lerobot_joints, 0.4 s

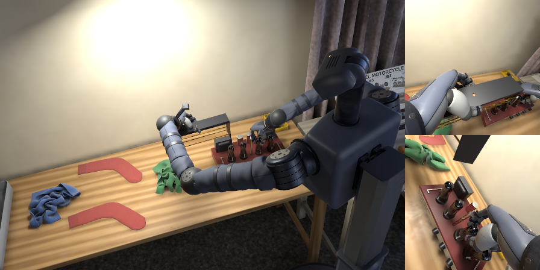R joints 72 30 -106 93 -149 54 -102, 568 -85 139, 1 -3 -100, 98 20 0, 20, tips 15 29 124, 24 63 125, 6 64 125, -10 43 56, -22 42 51. L joints 61 39 -50 64 100 -61 2, 664 189 329, -21 -61 -77, -94 33 0, 49, tips 15 -15 124, 21 -80 125, 4 -78 125, -12 -74 122, -28 -78 109. Torso joints 858. Base. Camera -535 829 1455, 66 -37 -66, -56 -82 -11
{"right_j1.pos": 72.1, "right_j2.pos": 29.8, "right_j3.pos": -106.1, "right_j4.pos": 93.1, "right_j5.pos": -148.9, "right_j6.pos": 53.7, "right_j7.pos": -102.0, "right_grip.pos": 21, "right_thumb_x.pos": 15.3, "right_thumb_y.pos": 28.7, "right_thumb_z.pos": 123.6, "right_index_x.pos": 24.4, "right_index_y.pos": 62.8, "right_index_z.pos": 125.1, "right_middle_x.pos": 6.2, "right_middle_y.pos": 64.4, "right_middle_z.pos": 124.7, "right_ring_x.pos": -9.7, "right_ring_y.pos": 42.9, "right_ring_z.pos": 55.8, "right_little_x.pos": -21.9, "right_little_y.pos": 41.9, "right_little_z.pos": 51.1, "left_j1.pos": 60.6, "left_j2.pos": 38.7, "left_j3.pos": -50.1, "left_j4.pos": 64.5, "left_j5.pos": 99.7, "left_j6.pos": -60.8, "left_j7.pos": 2.3, "left_grip.pos": 51, "left_thumb_x.pos": 15.1, "left_thumb_y.pos": -15.1, "left_thumb_z.pos": 124.4, "left_index_x.pos": 21.1, "left_index_y.pos": -80.1, "left_index_z.pos": 125.1, "left_middle_x.pos": 4.0, "left_middle_y.pos": -78.0, "left_middle_z.pos": 125.4, "left_ring_x.pos": -12.4, "left_ring_y.pos": -74.4, "left_ring_z.pos": 121.6, "left_little_x.pos": -27.8, "left_little_y.pos": -78.1, "left_little_z.pos": 109.1, "t1.pos": 858.2, "forward.pos": 0.0, "left.pos": 0.0, "turn_left.pos": 0.0}

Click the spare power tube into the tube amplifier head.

{"right_j1.pos": 71.0, "right_j2.pos": 29.1, "right_j3.pos": -106.4, "right_j4.pos": 91.3, "right_j5.pos": -149.5, "right_j6.pos": 52.6, "right_j7.pos": -102.0, "right_grip.pos": 5, "right_thumb_x.pos": 19.3, "right_thumb_y.pos": 63.8, "right_thumb_z.pos": 108.6, "right_index_x.pos": 20.9, "right_index_y.pos": 44.5, "right_index_z.pos": 118.1, "right_middle_x.pos": 5.9, "right_middle_y.pos": 46.4, "right_middle_z.pos": 116.7, "right_ring_x.pos": -9.8, "right_ring_y.pos": 43.1, "right_ring_z.pos": 55.6, "right_little_x.pos": -21.3, "right_little_y.pos": 41.2, "right_little_z.pos": 51.4, "left_j1.pos": 60.9, "left_j2.pos": 38.3, "left_j3.pos": -50.1, "left_j4.pos": 63.6, "left_j5.pos": 99.8, "left_j6.pos": -61.1, "left_j7.pos": 1.9, "left_grip.pos": 35, "left_thumb_x.pos": 16.8, "left_thumb_y.pos": -43.6, "left_thumb_z.pos": 118.3, "left_index_x.pos": 19.8, "left_index_y.pos": -64.0, "left_index_z.pos": 123.0, "left_middle_x.pos": 5.5, "left_middle_y.pos": -69.8, "left_middle_z.pos": 123.3, "left_ring_x.pos": -12.5, "left_ring_y.pos": -74.2, "left_ring_z.pos": 121.6, "left_little_x.pos": -28.0, "left_little_y.pos": -76.1, "left_little_z.pos": 109.1, "t1.pos": 857.8, "forward.pos": -0.2, "left.pos": 0.0, "turn_left.pos": 0.0}
